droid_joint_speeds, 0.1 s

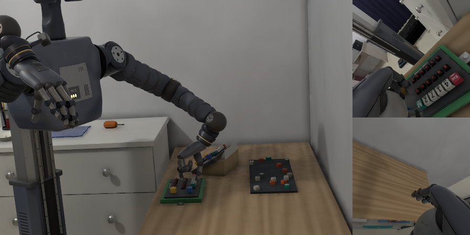R joints 36 100 -15 117 -87 72 -155, 435 -428 442, 0 0 -100, 100 0 0, 96, tips 15 -12 123, 21 106 124, 4 106 125, -13 107 122, -28 104 102. L joints 19 61 -43 101 93 -92 -132, 322 311 58, 8 -16 -98, 90 43 0, 19, tips 15 -23 124, 15 -71 125, 6 -43 72, -10 -41 64, -22 -40 58. Torso joints 793. Base. Camera 1296 -1282 675, -53 83 -21, 85 52 -7

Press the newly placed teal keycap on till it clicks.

[0.01, 0.02, -0.02, 0.01, 0.01, -0.01, 0.00, 0.00, 0.000, 0.000, 0.000, 0.000, 0.000, 0.000, 0.000, 0.000, 0.000, 0.000, 0.000, 0.000, 0.000, 0.000, 0.000, 0.17, -0.17, -0.23, 0.20, -0.36, -0.29, 0.70, 0.79, 0.000, 0.000, 0.000, 0.000, 0.000, 0.000, 0.000, -0.004, 0.015, 0.000, 0.000, 0.010, 0.000, 0.000, 0.000, 0.000, 0.000, 0.000, 0.00]
